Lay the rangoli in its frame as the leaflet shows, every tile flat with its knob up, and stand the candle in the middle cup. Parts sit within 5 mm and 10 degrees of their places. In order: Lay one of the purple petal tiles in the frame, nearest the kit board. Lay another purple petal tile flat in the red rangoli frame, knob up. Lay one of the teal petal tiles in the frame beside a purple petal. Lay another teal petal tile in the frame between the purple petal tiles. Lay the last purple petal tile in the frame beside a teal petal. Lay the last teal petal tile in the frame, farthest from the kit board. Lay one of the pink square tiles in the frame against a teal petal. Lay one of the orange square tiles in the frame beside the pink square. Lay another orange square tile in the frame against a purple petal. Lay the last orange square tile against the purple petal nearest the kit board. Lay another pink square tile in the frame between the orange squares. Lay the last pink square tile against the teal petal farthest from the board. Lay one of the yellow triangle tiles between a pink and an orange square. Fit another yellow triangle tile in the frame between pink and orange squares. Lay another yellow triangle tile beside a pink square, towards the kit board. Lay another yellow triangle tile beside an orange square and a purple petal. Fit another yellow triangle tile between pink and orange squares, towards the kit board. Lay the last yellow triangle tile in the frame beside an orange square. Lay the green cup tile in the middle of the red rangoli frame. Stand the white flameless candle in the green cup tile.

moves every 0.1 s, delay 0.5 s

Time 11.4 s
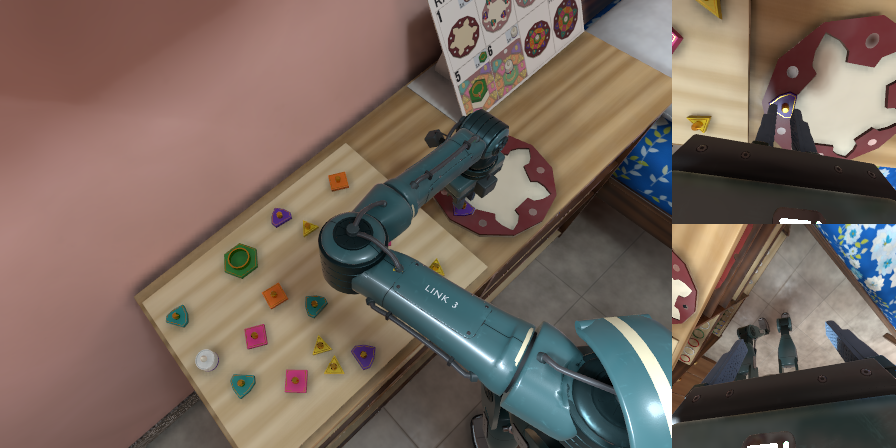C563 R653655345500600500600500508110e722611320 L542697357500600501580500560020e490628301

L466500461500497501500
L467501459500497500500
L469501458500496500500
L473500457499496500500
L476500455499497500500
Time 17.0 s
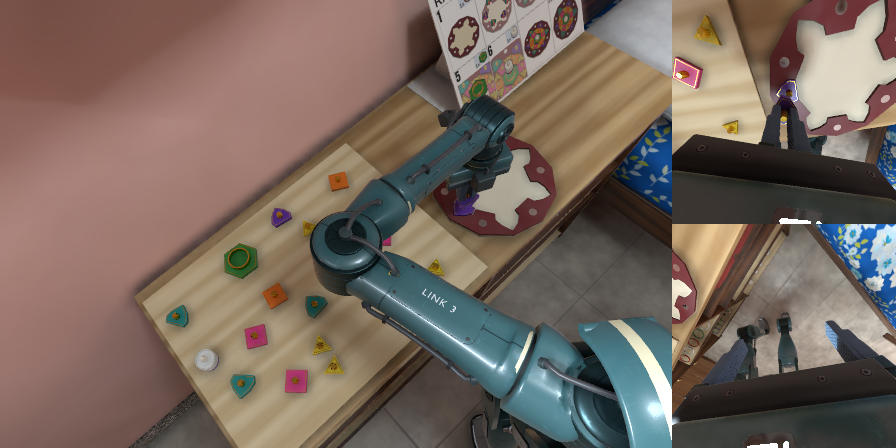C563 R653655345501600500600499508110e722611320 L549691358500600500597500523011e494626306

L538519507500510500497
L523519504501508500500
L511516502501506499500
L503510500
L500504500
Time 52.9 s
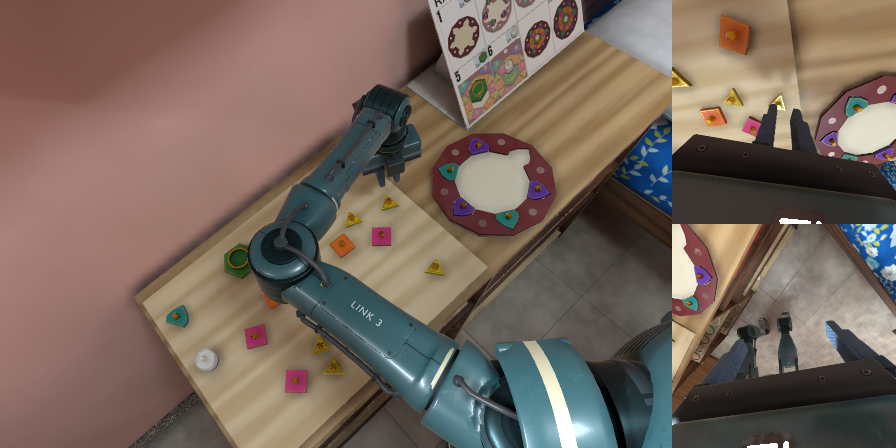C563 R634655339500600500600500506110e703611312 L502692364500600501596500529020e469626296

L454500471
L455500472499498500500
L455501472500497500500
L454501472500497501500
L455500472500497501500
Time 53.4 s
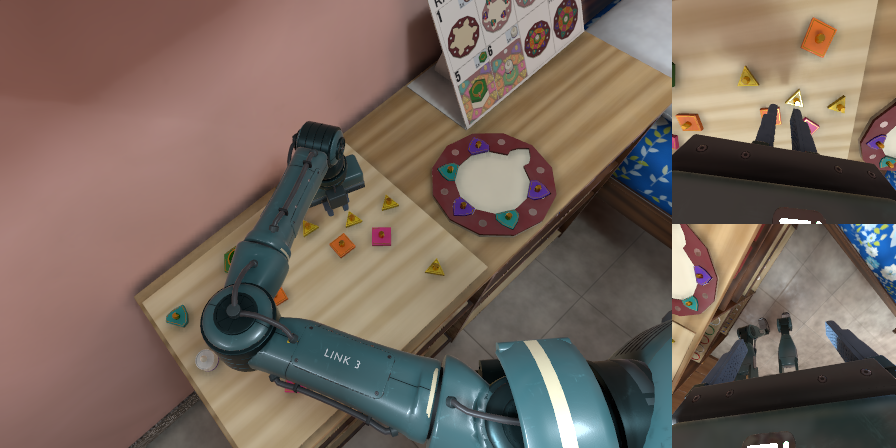C563 R634655339500600500600500506110e703610312 L476692349500600501594499534020e459625276

L454500472
L454500472500498500500
L455500472500497500500
L454500471500497500500
L454501471500497501500
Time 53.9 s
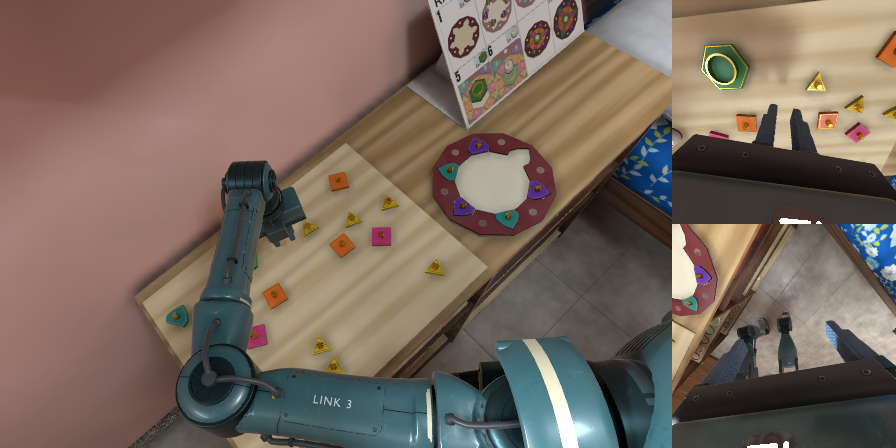C563 R634655339500600500600500506110e703610312 L447692333500600500592500539020e456625260

L455501473500498501500
L455500472500498500500
L457501473500497500500
L460504476500497501500
L469508481
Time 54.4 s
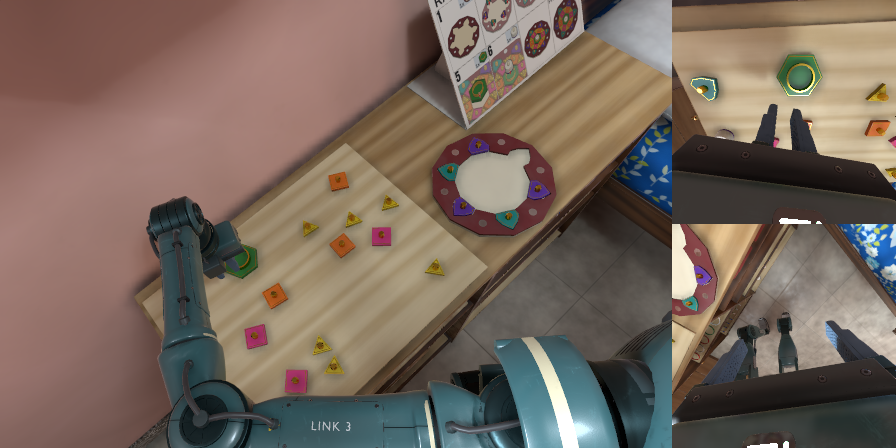C563 R634655338500600500600500506110e703610312 L424692320500600500590499543020e456625252

L481511488500499501500
L491510495500499501500
L497507499
hold
hold
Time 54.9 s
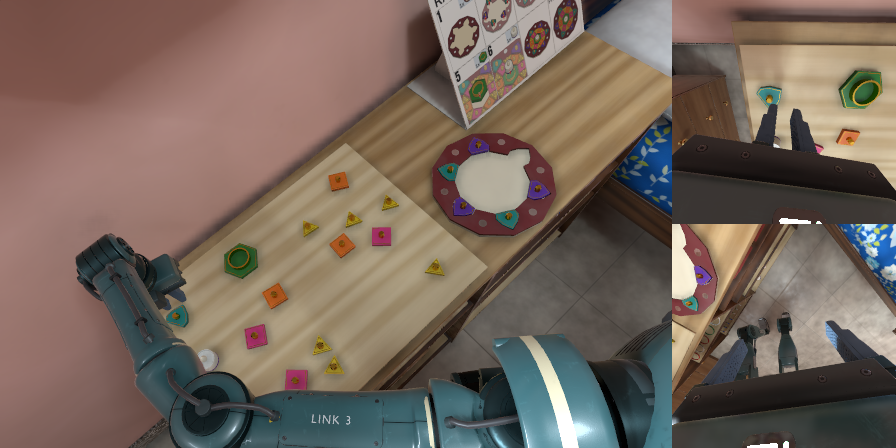C563 R634655339500600500600500506110e703610312 L400695306501600500589499546020e456626256

L500500500
hold
hold
L501506499
L502511499
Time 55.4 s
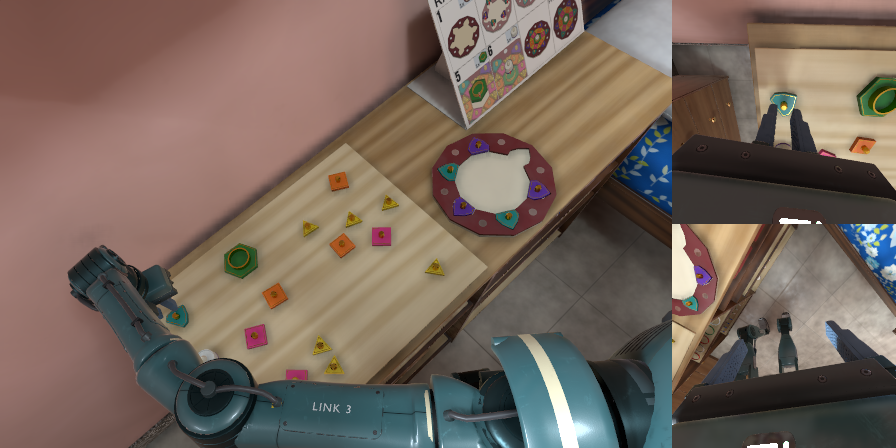C563 R634655338500600500600500506110e703610312 L399697306500600500588500547020e456627258

L502515499
L501517500
L500514500
L500509500
L500505499
L500502500
hold
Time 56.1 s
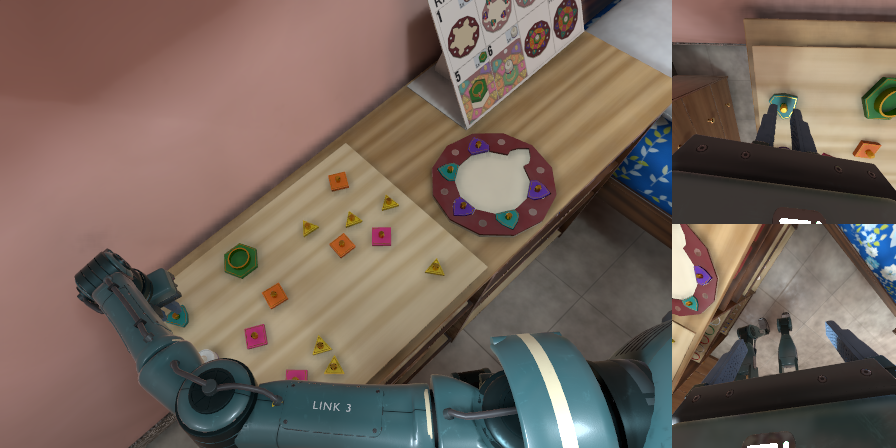C563 R634655338500600500600500506110e703610312 L400702305500600500588500547020e456628259

hold
L500499500499499500488
hold
L500500500500500500500
hold
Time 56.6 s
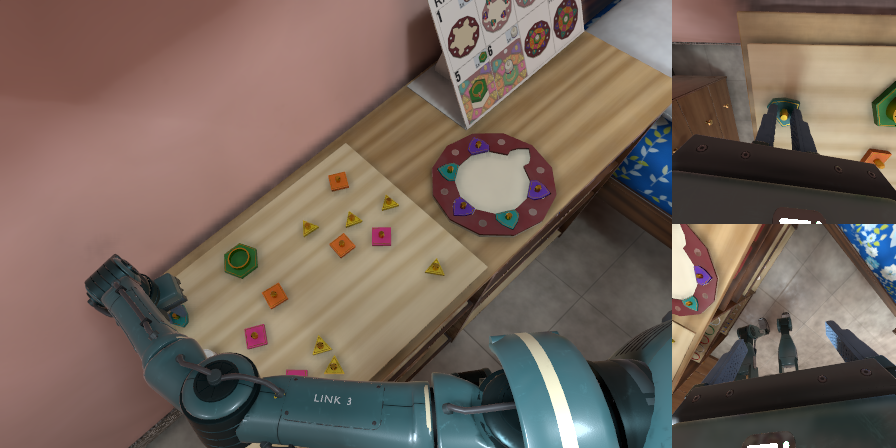C563 R634655339500600500600499506110e703610312 L400706305500600500588500547020e456629260

L500499500
L500494500500500500497
L502487501500500500497
L509477504500501499504
L518470509500502499500
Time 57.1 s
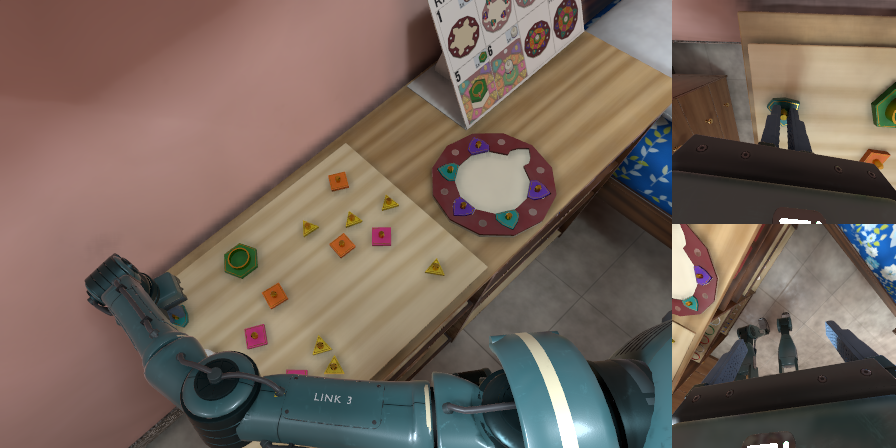C563 R634655338500600500600500506110e703610312 L400706305500600500588500548011e456629260

L531472516500504500500
L542480521500504500500
L547489523500504500500
L549496525500505499500
L550499525500505499500
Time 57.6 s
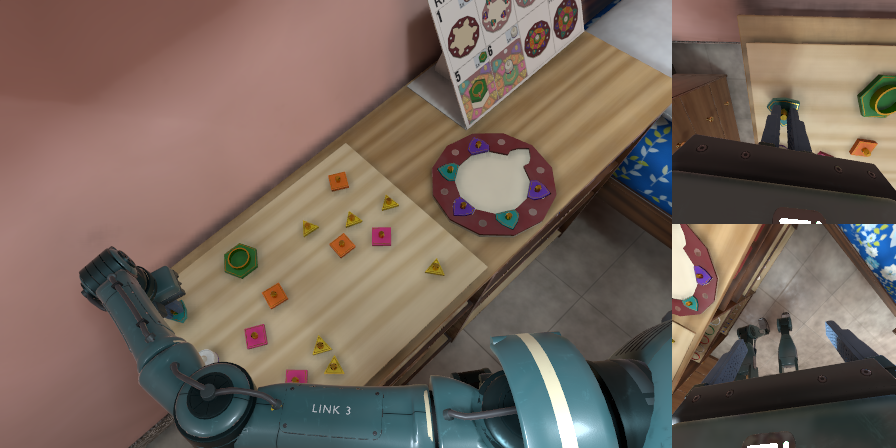C563 R634655339501600500600499506110e703610312 L404697307500600500589500546011e456626255

L550500526500504499500
L550500526500504499500
L549501525500505499500
L549501525500505500500
L549500525500505500500
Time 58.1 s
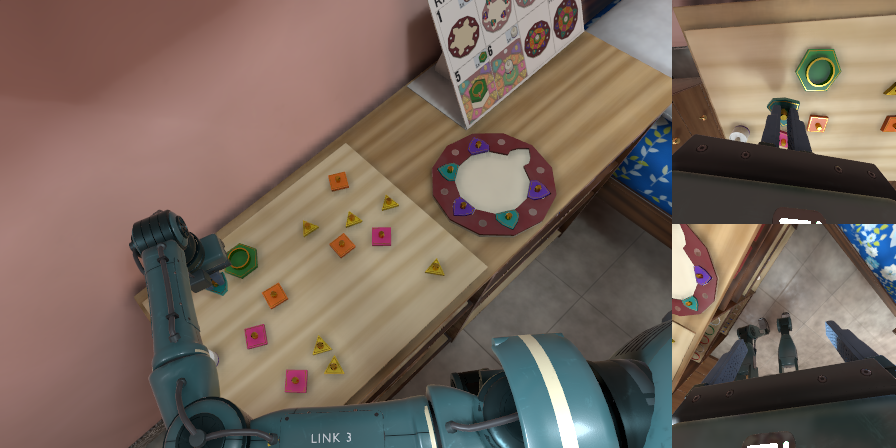C563 R634655339501600500600499506110e703610312 L429690319500600500592500538011e456624249

L549500525500505499500
L548500525500504499500e501503528
L549500525500504500500e502502531
L549499525500505500500e505503535
L549500525500505500500e507504536
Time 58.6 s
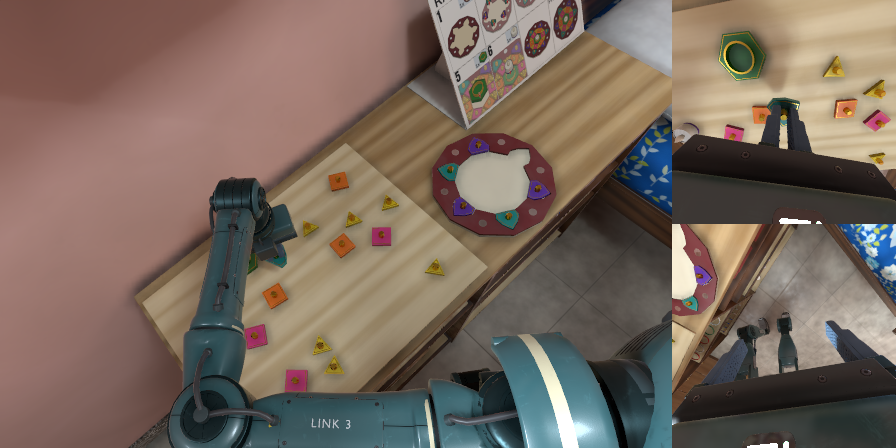C563 R634655338501600500600499506110e703610312 L457691332500600500595500530011e456626256

L549500525500504499500e509502537
L548500525500504499500
L549500525500505500500
L549500525500505500500
L549500525500504500500
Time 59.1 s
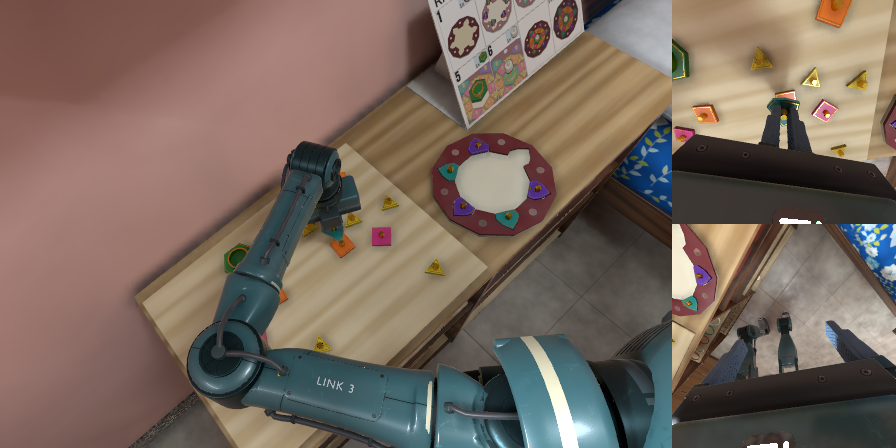C563 R634655338501600500600499506110e703610312 L485691344500600500598500522011e459627274

L549500525500504500500
L549500525500505500500
L548500525500505499500e530500536
L549500525500504499500e534500535
L549500525501504500500e537501533
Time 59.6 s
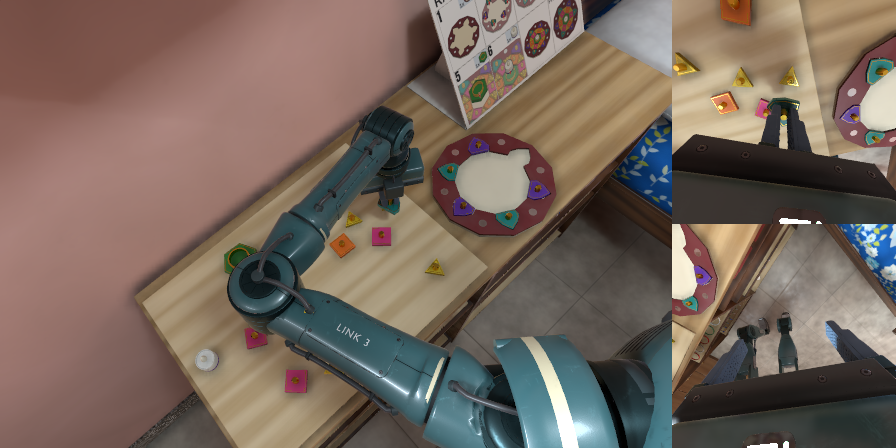C563 R634655339501600500600499506110e703610312 L513691357500600500599500514011e469630296

L550500525501505500500e540501531
L548500525501505500500e542500528
L548499525500504500500
L548502524500504500500
L547507524501505500500
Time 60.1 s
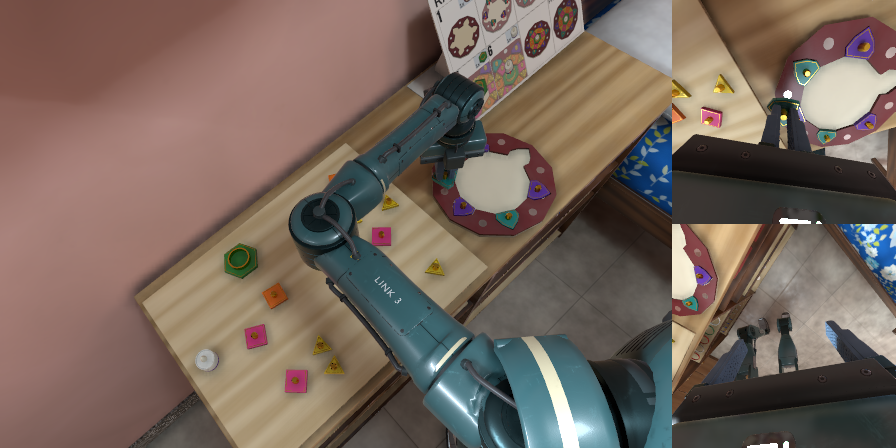C563 R634655339501600501600499506110e703610312 L540691370500600499600500505011e488631315

L543515522501505500500
L535520518501504499500
L522521512501503499500
L509518506500502500500
L502512502
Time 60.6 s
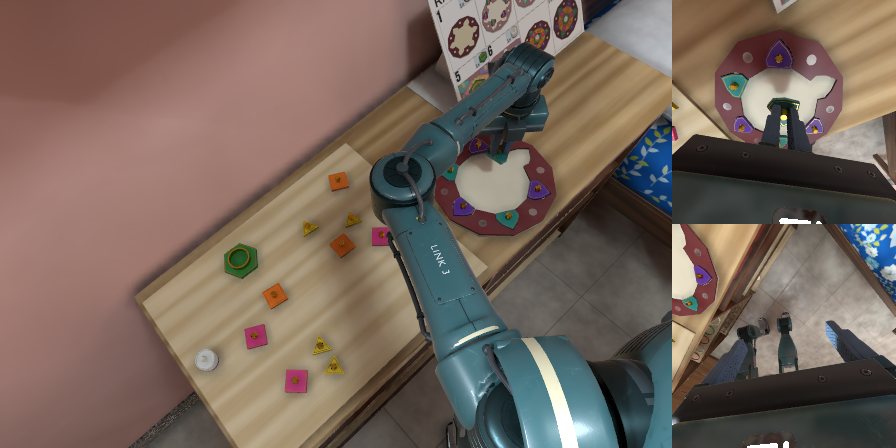C563 R634655339501600500600499506110e703610312 L568692382500600499600500496011e516632328

L500506500500501500500
L500502500
hold
hold
hold
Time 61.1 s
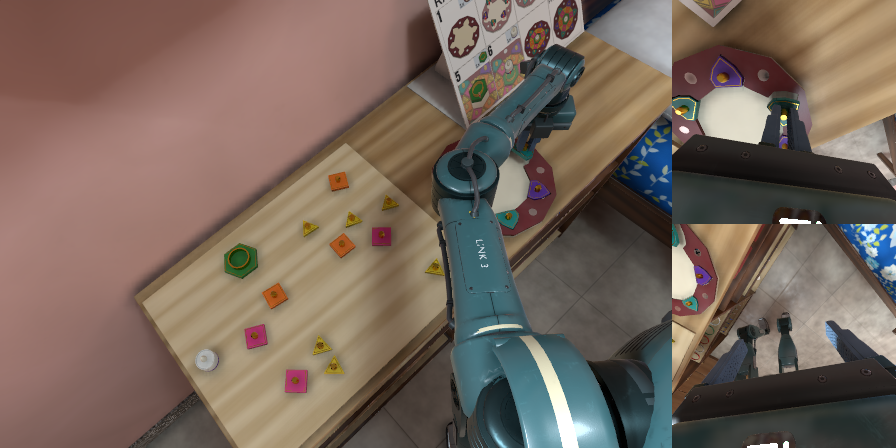C563 R634655339501600500600499506110e703610312 L579701387500600499600500491011e531637329

L500501501500499500500
L500503502
L500505501
L499506500
L499507500
L500507501
L501506500
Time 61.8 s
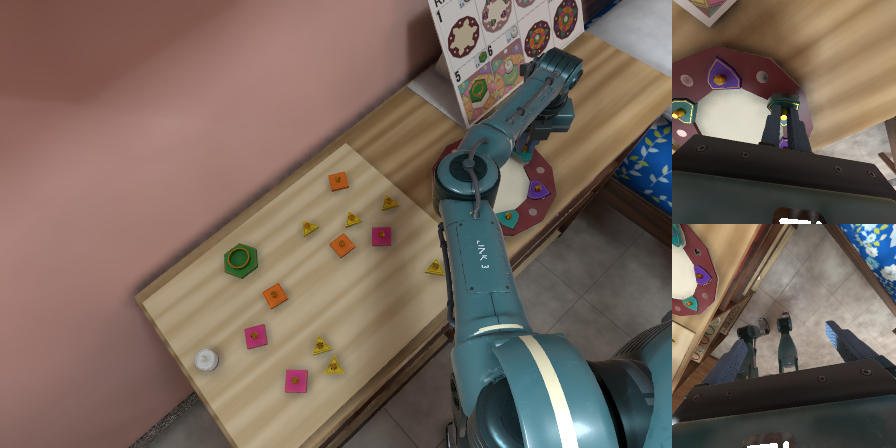C563 R634655338500600500600499506110e703610312 L579703387500600500600500491011e532638329

L500504500
hold
hold
L499501500500499500510
L499501500500499500509
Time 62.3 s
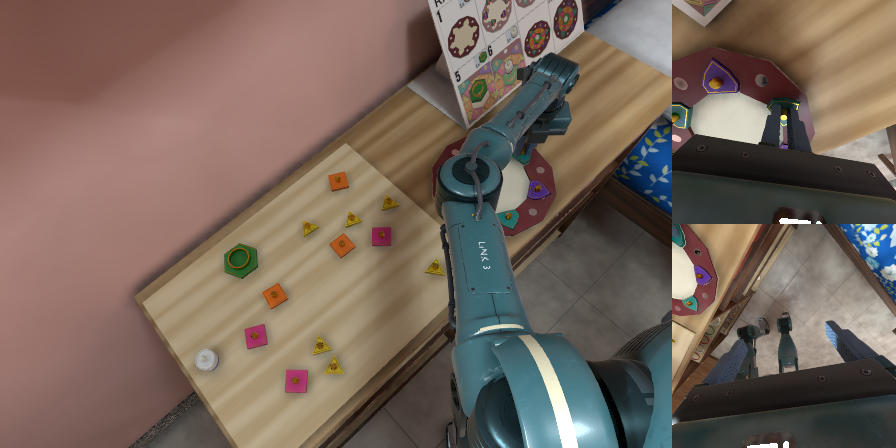C563 R634655339500600500600499506110e703610312 L579706388500600500600500491011e533639329

hold
hold
L500497500
L500491500
L497480498e491488502
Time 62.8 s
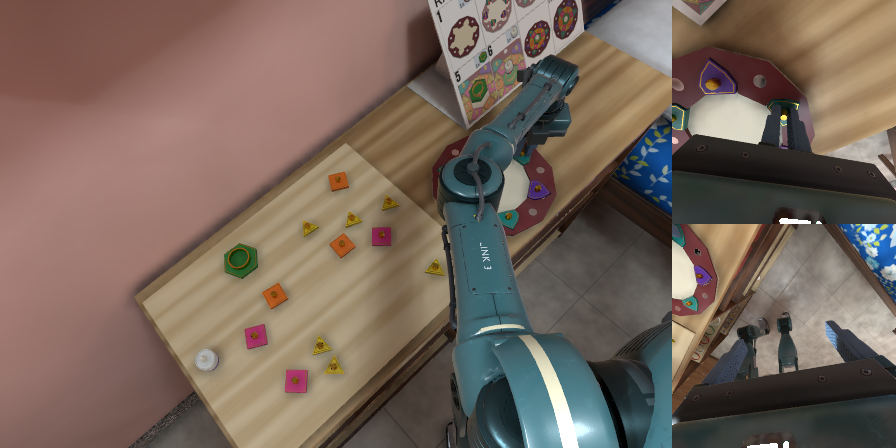C563 R634655339500600500600500506110e703610312 L579706388500600500600500492018e533640329

L492470494500499500500e480482501
L480469487500497500500e464482498
L466478479500495500500
L457488473500494500500
L454495470500494500500
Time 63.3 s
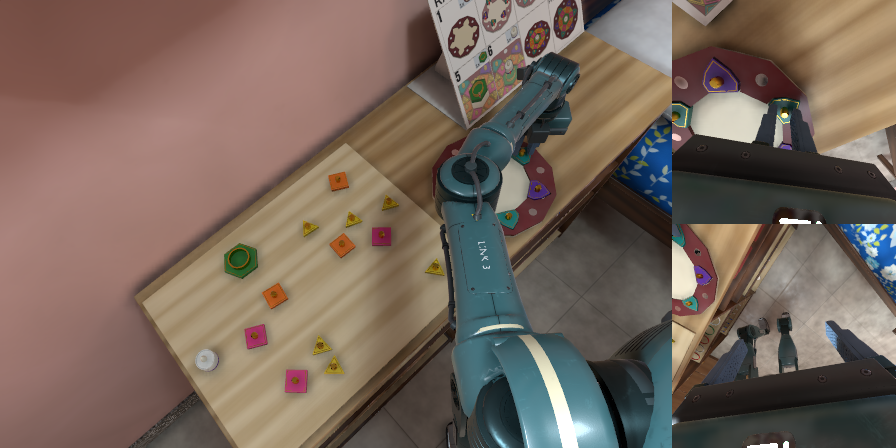C563 R634655339500600500600500506110e703610312 L578702387500600500600500492020e531637329

L454499470499494500500
L453501471499494500500
L452501470499494500500e455498470
L453501470499494500500e458495467
L454501471500494500500
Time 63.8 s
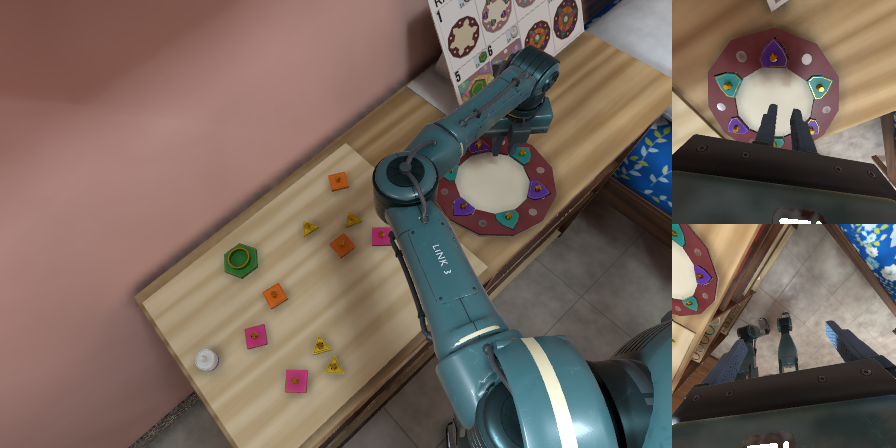C563 R634655338500600500600500506110e703611312 L559692376500600501600500501020e504632324

L455501471500494500500
L454500471499494500500
L453500471499494500500
L456502472499494500500
L459505474500494500500
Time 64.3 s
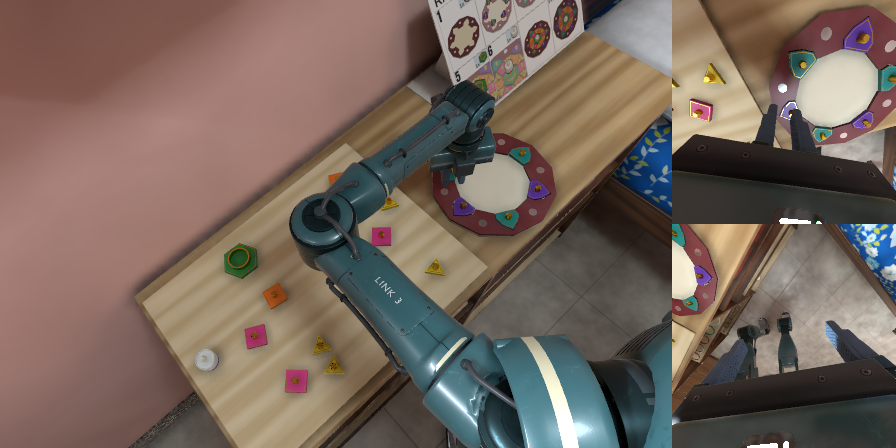C563 R634655339500600500600500506110e703610312 L533692361500600501599500513020e479631308

L468508480500495500500
L480511488499496501500
L491511495499497501500
L497507498
L500503500500500500500
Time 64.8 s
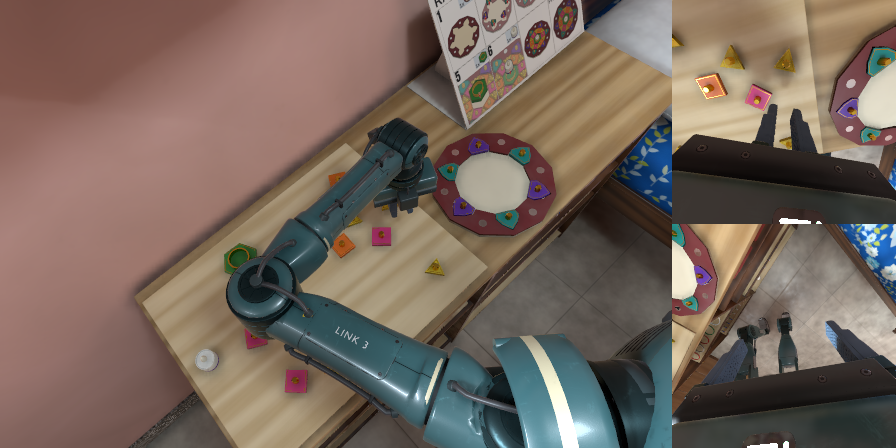C563 R634655338500600500600500506110e703610312 L508693347501600500597499524020e463630286

hold
hold
L500500500
hold
L500503500
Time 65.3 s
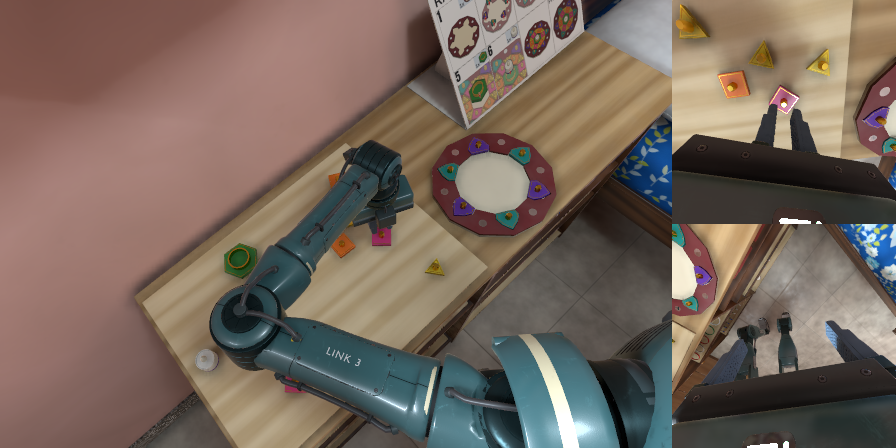C563 R634655338500600500600500506110e703610312 L502697344500600500596500528020e461631281

L500508500
L500513501
L500517501e501501503
L499516501
L499511501
L500507500
L500503500
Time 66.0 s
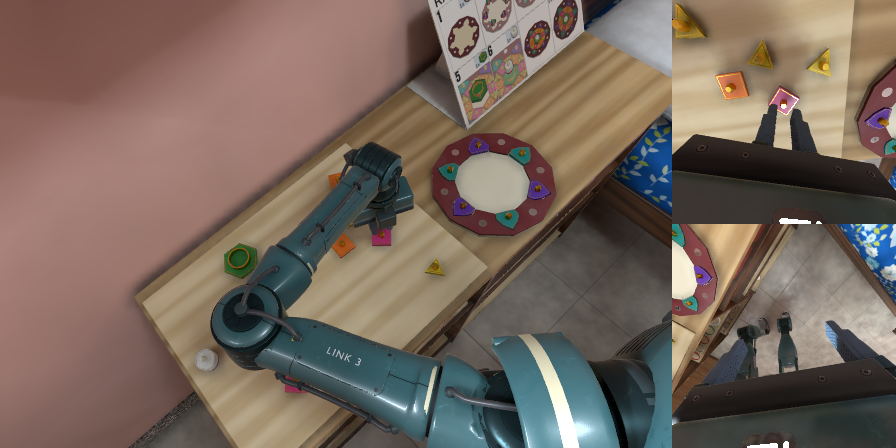C563 R634655338500600500600500506110e703610312 L502699344500600500596500528020e461632282

hold
hold
L500500499500500500488
hold
L500500500
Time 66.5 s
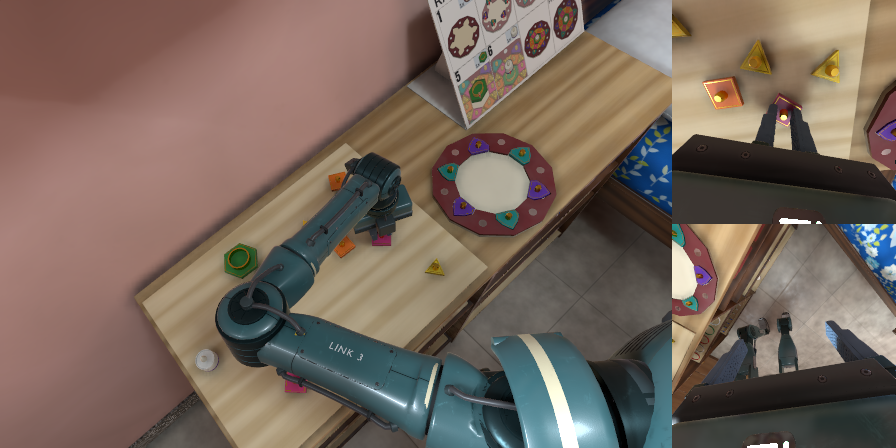C563 R634655339500600500600500506110e703610312 L502706344500600500596500528020e462632283

hold
L500497500
L500491500500500500497
L503482503500501500497
L510473507500502500497
L519472514500504500497
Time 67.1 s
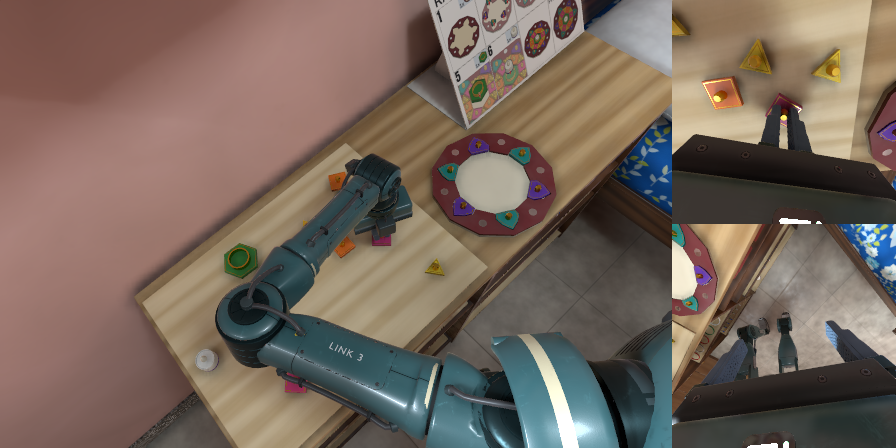C563 R634655338500600500600500506110e703610312 L502706344500600500596500528011e462632282

L530476523500505500497
L537484529500506500497
L541491532500507500497
L541496532500506500497e528498541
L541499533500506500497
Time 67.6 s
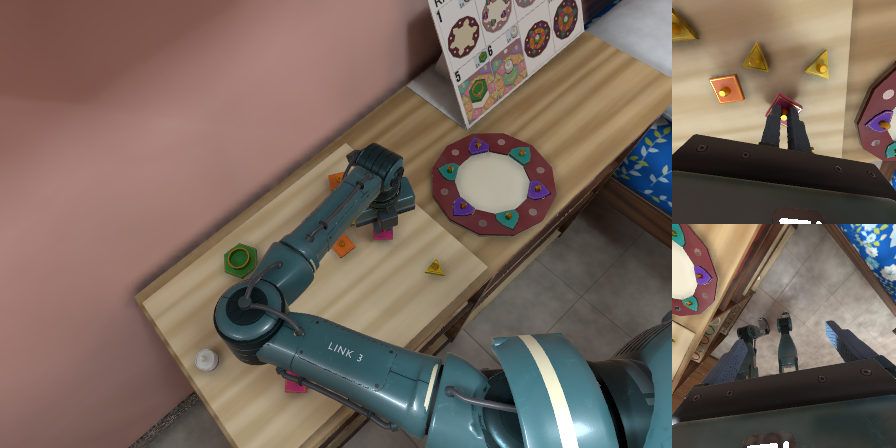C563 R634655338501600500600499506110e703610312 L505697346500600500597500526011e463630286

L541502532500507500497
L541505532501507500497
L537511529501506500497
L531517525501506500497
L522519518501506500497
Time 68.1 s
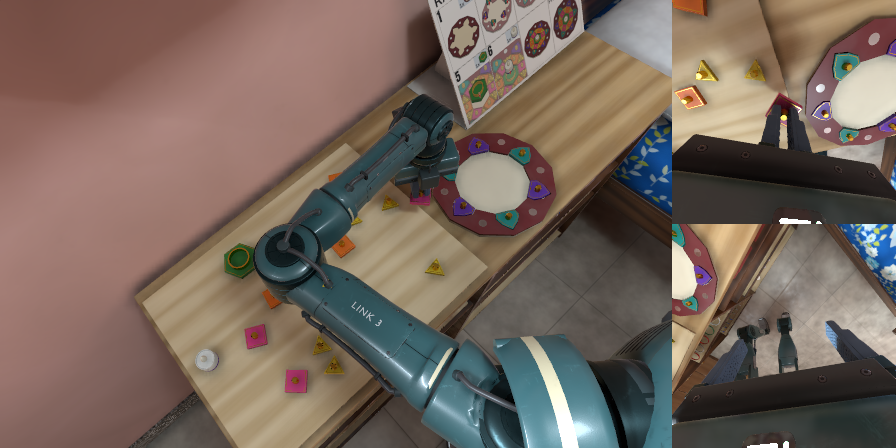C563 R634655338501600500600499506110e703610312 L526690361500600500599500515011e478630307

L511518509500504500497
L503513503500502500497
L500507501501501499497
L500503500501500499497
L499501500500500500497
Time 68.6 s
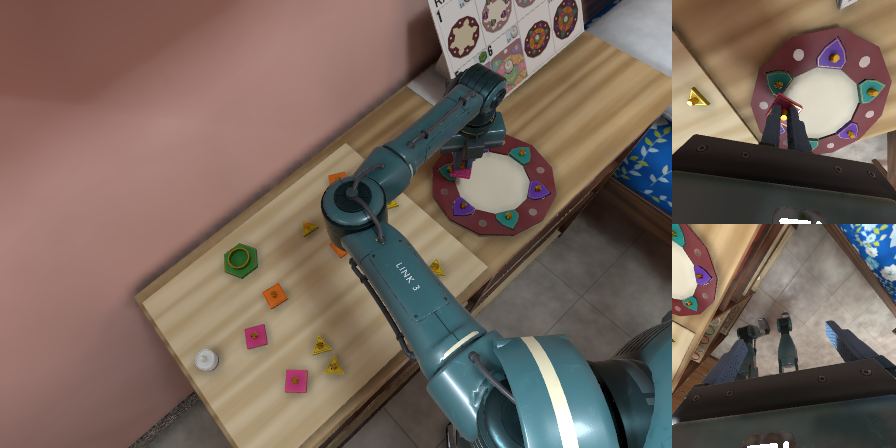C563 R634655339501600500600499506110e703610312 L548697377500600500600500501011e498634321

L500500500500500500497
L500499500500500500497
L500500500500500500497
L500501500500500500497
L500502499500501500497
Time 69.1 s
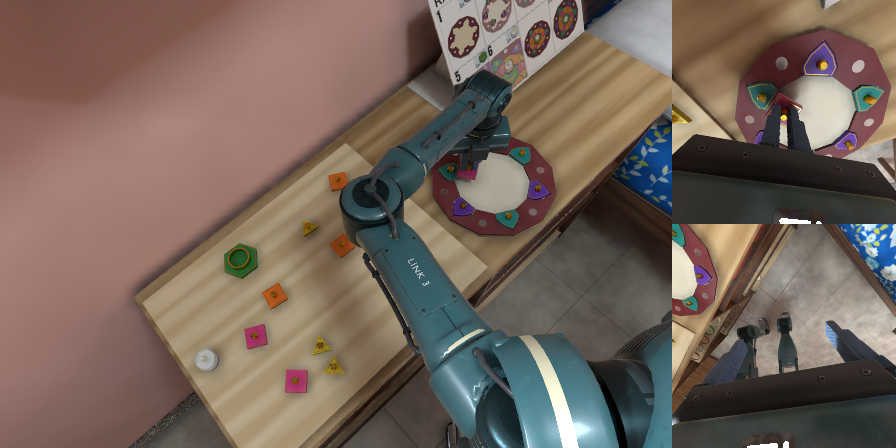C563 R634655338500600500600499506110e703610312 L549701377500600500600500499011e499636321

L500504499500501500497
L500507499500500500497
L500508500500500500497e501501500
L500508500500500500497e502501501
L500507500500500500497e501502500
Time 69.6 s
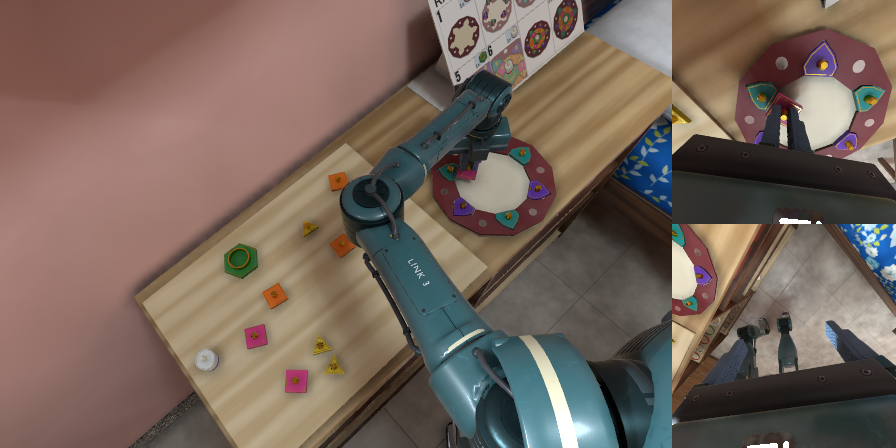C563 R634655339500600500600500506110e703610312 L549701377500600500600500498011e499637321

L500506500e501501501
L500503500e501501501
hold
hold
hold
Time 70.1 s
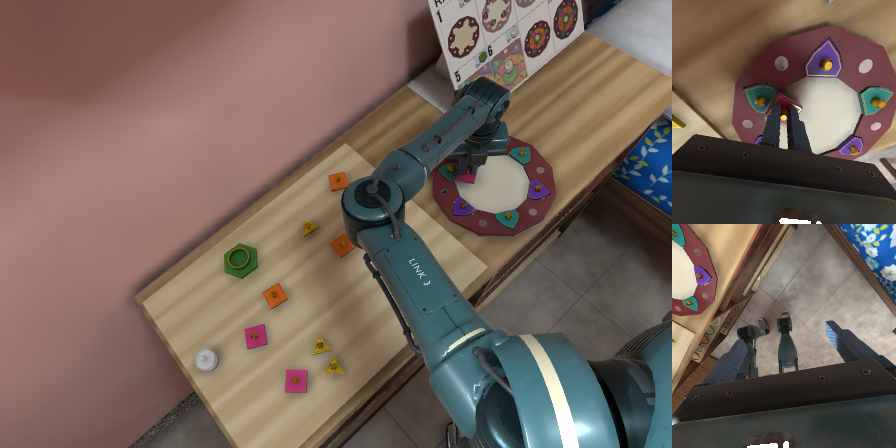C563 R634655339500600500600499506110e703610312 L549706377500600500600500498011e499638321

L500500500500500500510
L500500500500500500509
hold
hold
L500497500
L500492500
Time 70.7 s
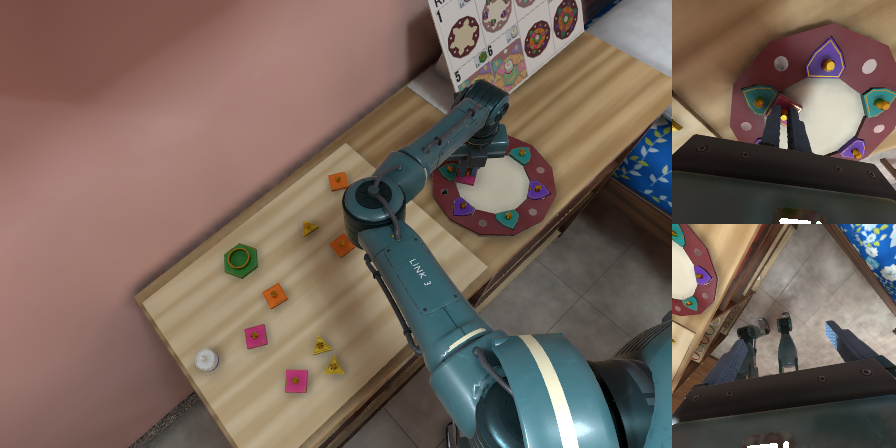C563 R634655339500600500600500506110e703610312 L549706377500600500600500498012e499638321

L497483500500499500500
L493472500
L481470499500498500500
L465477499500497500500
L454486499500496500500
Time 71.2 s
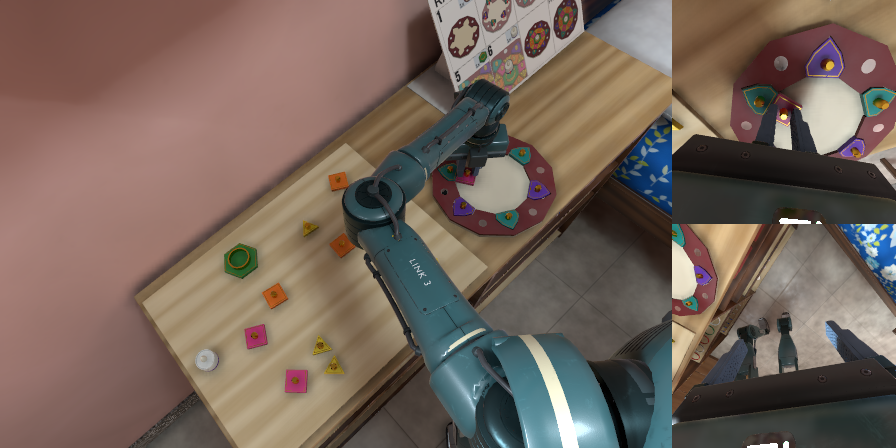C563 R634655339500600500600499506110e703610312 L549705377500600500600500498020e499637321

L450494499500496500500e475492482
L448499498500496500500
L448500498500496500500
L448500499500496500500
L449500499500496500500
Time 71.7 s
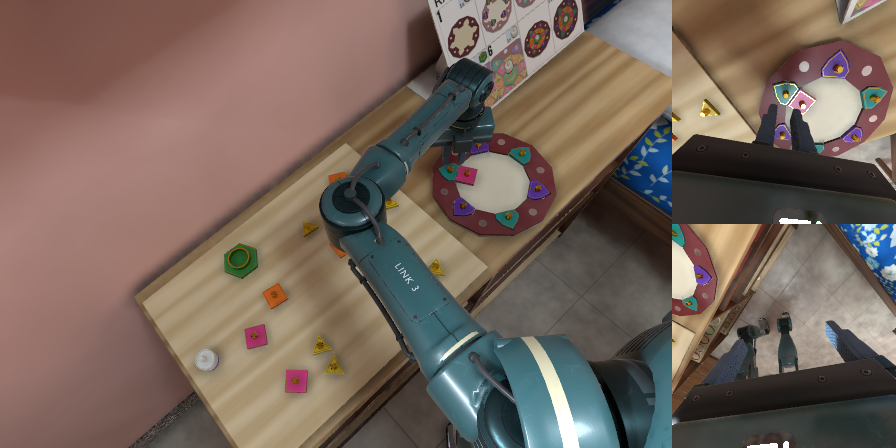C563 R634655338500600500600500506110e703610312 L535692377500600500600500503020e490632317

L449500499500496500500
L449500499500496501500
L451502498500496501500e492496491
L457505498500496500500
L468508500500497500500
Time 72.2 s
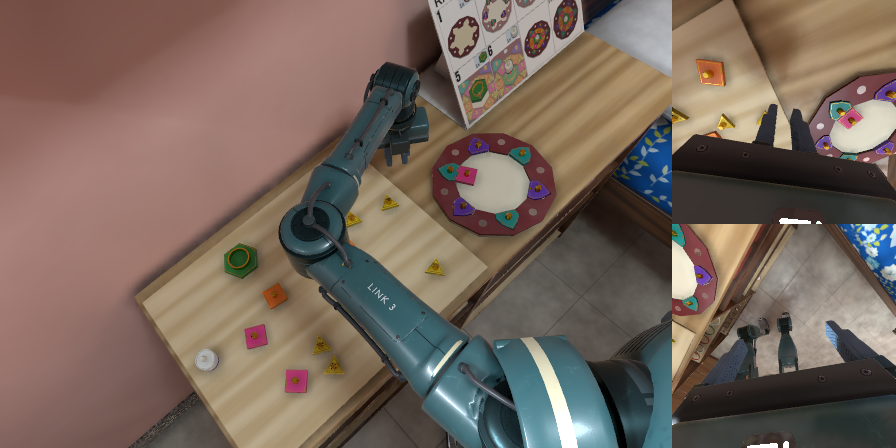C563 R634655339500600500600500506110e703611312 L506692378501600500599499511020e478631308

L482511500500498500500
L492510500500498501500
L498506500
L500503500
hold
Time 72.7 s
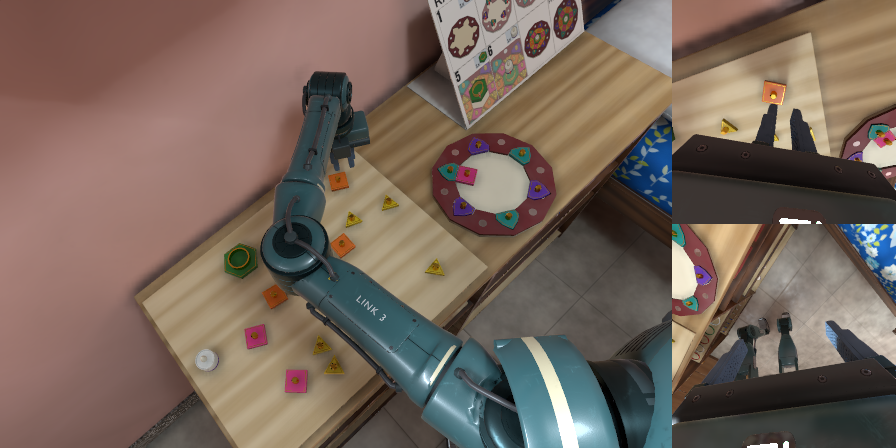C563 R634655338500600500600499506110e703610312 L482694378501600500598499518020e475631304

hold
hold
L501505500
L501511500
L501517500
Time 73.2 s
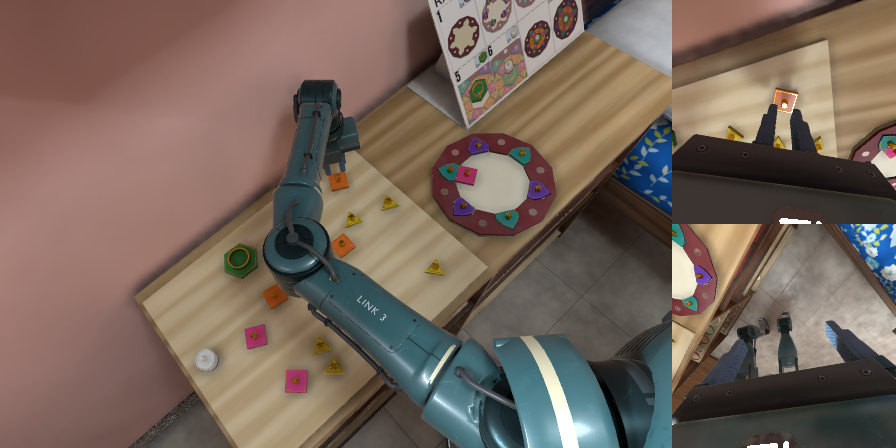C563 R634655339500600500600499506110e703610312 L480697378500600500598500519020e475632304

L500519500
L500516500
L500510500
L500505501
hold
L500500500
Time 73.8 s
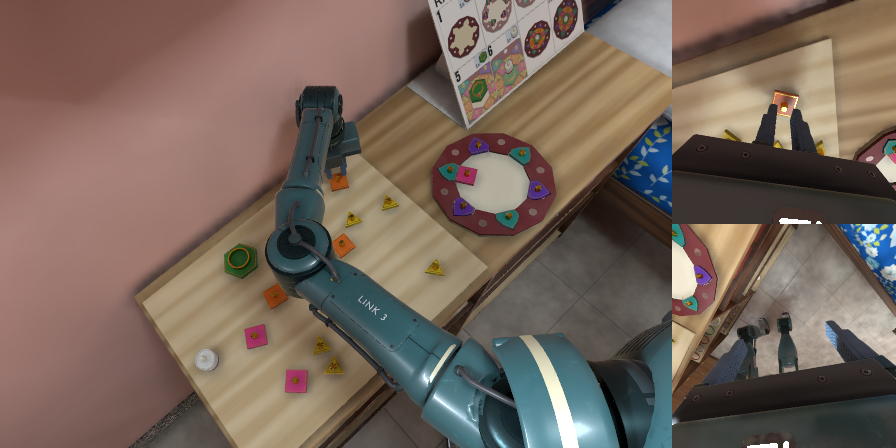C563 R634655339500600500600499506110e703610312 L480702378500600500598500519020e476635304

hold
L500500500500500500488
L500500500
hold
hold
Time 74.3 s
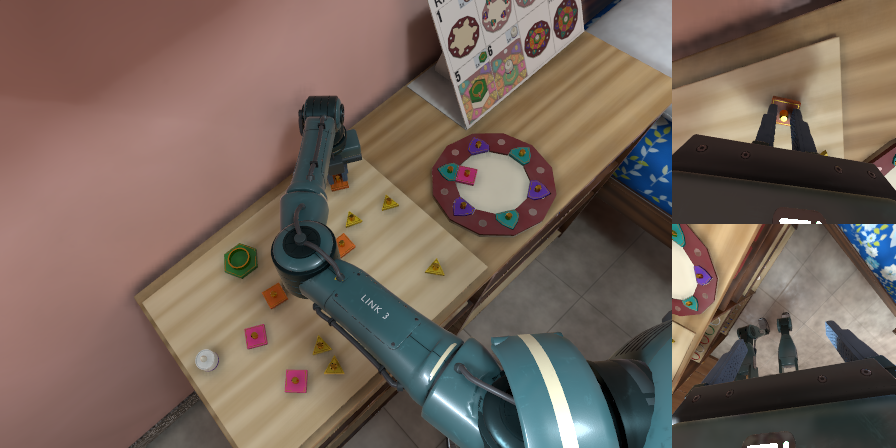C563 R634655338500600500600499506110e703610312 L480706378500600500598500519020e477636305

L500499500
L500494500500500500497
L501487500500500500497
L507478501500500500497
L515471502
L530472504500500500497e502486505
L542478506500500500497
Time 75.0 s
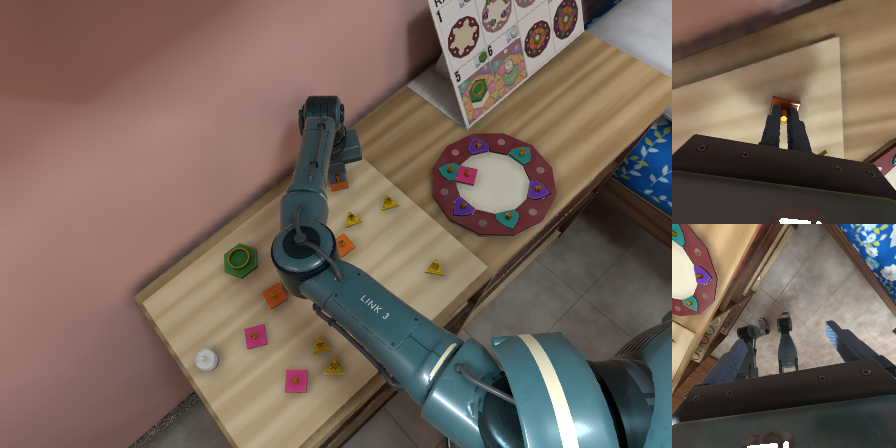C563 R634655339500600500600499506110e703610312 L480705378500600500598500519011e476636304

L549486507500501500497
L550494507500501499497
L551498507499500499497
L551500507499500500497
L552500507500500500497e522499520
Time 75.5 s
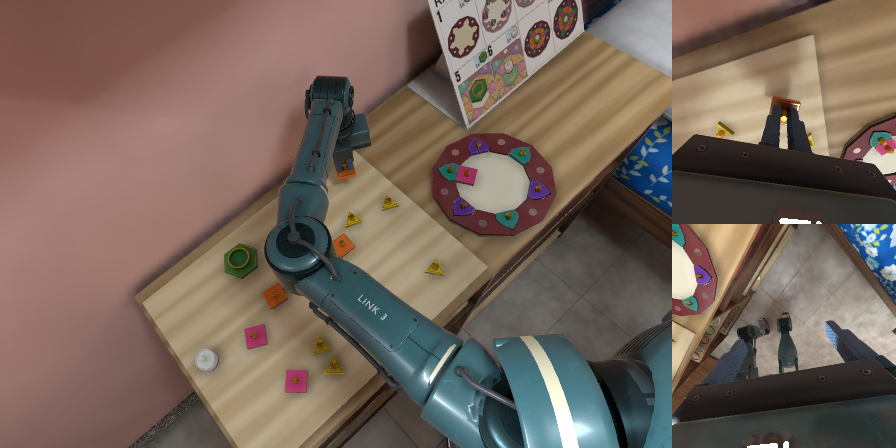C563 R634655338501600500600499506110e703610312 L490693379500600500598500519011e477630306

L551500507500500500497e523499518
L551500507500500499497e525499518
L551501507500500499497
L550504508500501500497
L550508507500501500497
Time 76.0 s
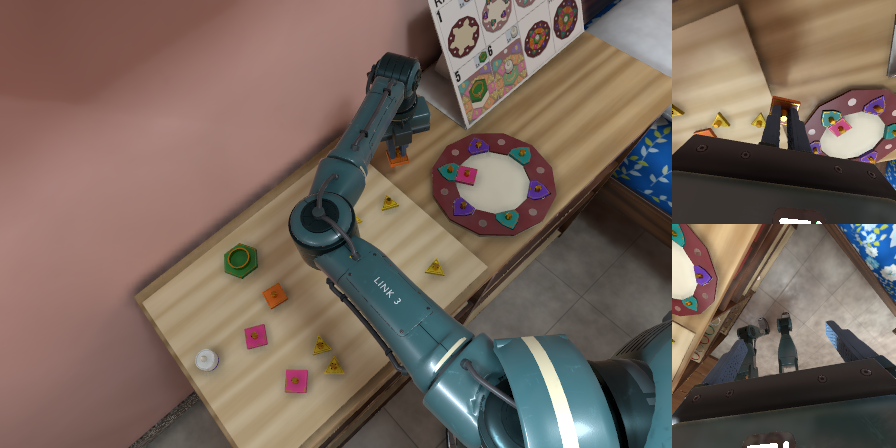C563 R634655339501600500600499506110e703610312 L521691382500600500598500519011e487630315

L543515506500500500497
L534519505501500500497
L520519503501500500497
L509516501500500500497
L502509501500500500497
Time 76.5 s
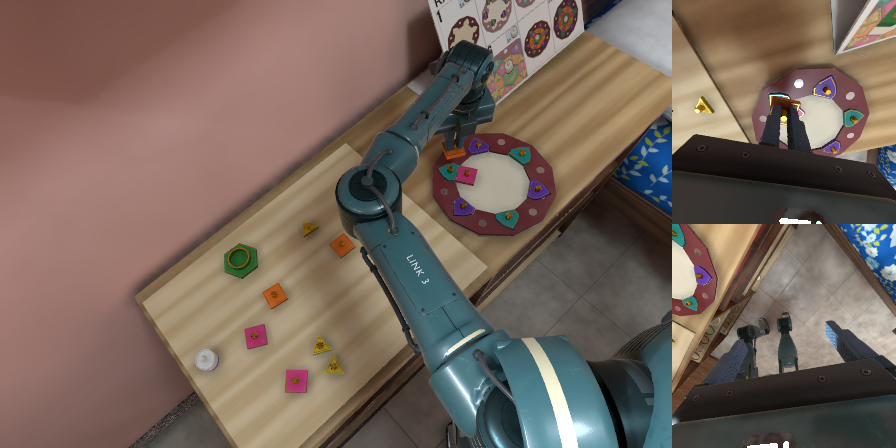C563 R634655339500600500600499506110e703610312 L549692385500600500598500518011e504632324

L500505500500500499497
L499501500500500500497
L499500500500500500497
L500499500500500500497
L500500500500500500497
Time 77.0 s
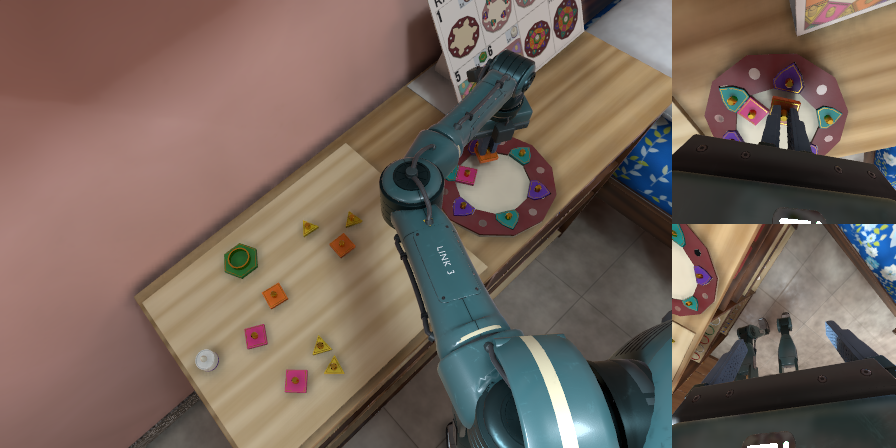C563 R634655339501600500600499506110e703610312 L559701386500600500598500518011e513636327

L500500500500500500497
L500502501500500500497
L499503501500500500497
L499506501500500500497
L500508501500500500497
L501508500500501500497
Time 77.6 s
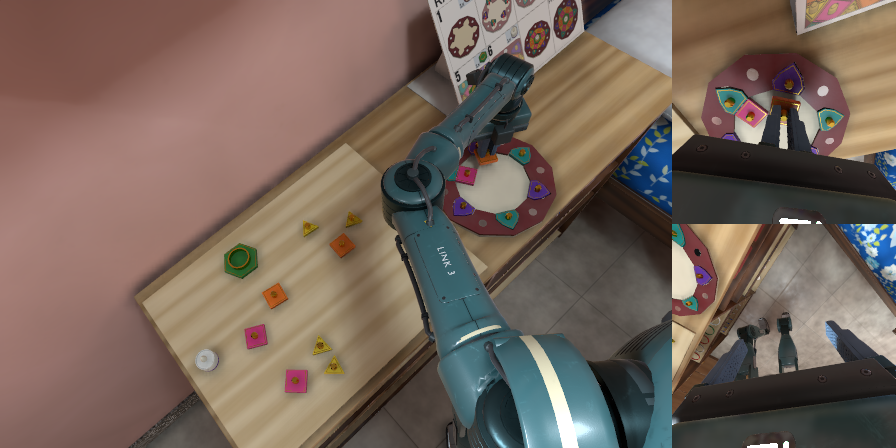C563 R634655339500600500600500506110e703610312 L559701386500600500598500518011e513637327

L500507500500501500497
L500506500500500500497e501499500
L500505500500500500497
L500502500500500500497
L500501500500500500497
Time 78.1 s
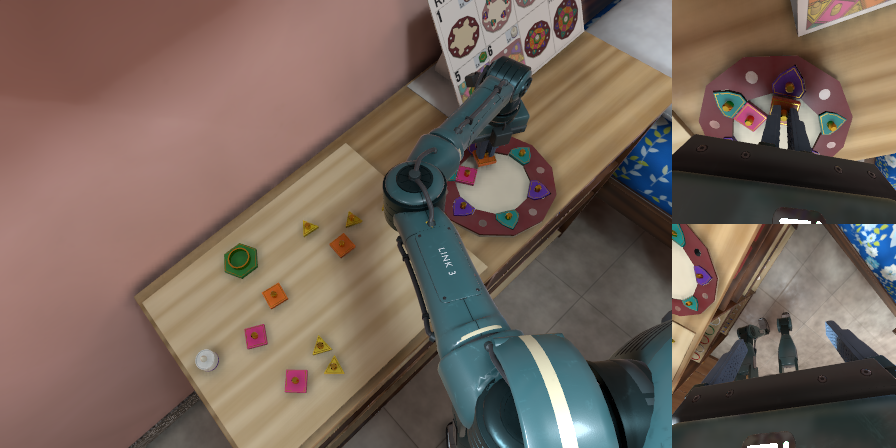C563 R634655339500600500600499506110e703610312 L559704386500600500598500518011e514638327

hold
hold
L500500500500500500510
L500500500500500500509
hold
